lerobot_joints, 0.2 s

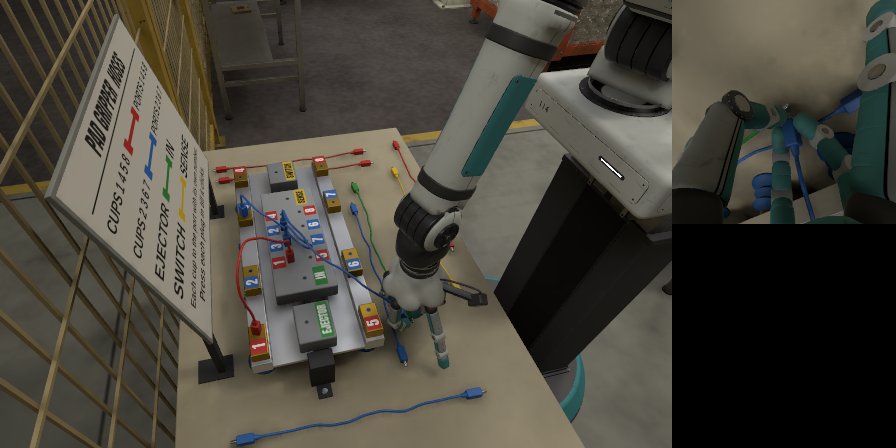R joints -22 46 113 3 24 25, 475 175 26, -5 0 -100, 99 -9 -5, 12, tips 0 -9 141, 96 -31 142, 13 10 144, -12 11 144, -89 -29 145. Torso joints 806. Base. Camera 698 517 668, -16 -67 -73, -97 23 1
{"j1.pos": -22.1, "j2.pos": 45.6, "j3.pos": 113.4, "j4.pos": 2.9, "j5.pos": 23.6, "j6.pos": 24.6, "grip.pos": 7, "thumb_x.pos": 0.0, "thumb_y.pos": -9.3, "thumb_z.pos": 140.9, "index_x.pos": 95.8, "index_y.pos": -31.4, "index_z.pos": 142.5, "middle_x.pos": 12.5, "middle_y.pos": 10.1, "middle_z.pos": 144.4, "ring_x.pos": -12.1, "ring_y.pos": 10.8, "ring_z.pos": 144.3, "little_x.pos": -89.0, "little_y.pos": -28.9, "little_z.pos": 144.9, "t1.pos": 806.2, "forward.pos": 0.0, "left.pos": 0.0, "turn_left.pos": 0.0}

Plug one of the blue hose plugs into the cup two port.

{"j1.pos": -22.2, "j2.pos": 45.1, "j3.pos": 113.8, "j4.pos": 2.8, "j5.pos": 23.8, "j6.pos": 24.6, "grip.pos": 0, "thumb_x.pos": 0.0, "thumb_y.pos": -7.9, "thumb_z.pos": 140.0, "index_x.pos": 95.7, "index_y.pos": -31.3, "index_z.pos": 142.6, "middle_x.pos": 2.5, "middle_y.pos": 7.1, "middle_z.pos": 140.4, "ring_x.pos": -3.3, "ring_y.pos": 7.1, "ring_z.pos": 140.2, "little_x.pos": -89.8, "little_y.pos": -29.1, "little_z.pos": 144.8, "t1.pos": 806.3, "forward.pos": 0.0, "left.pos": -0.2, "turn_left.pos": 0.0}
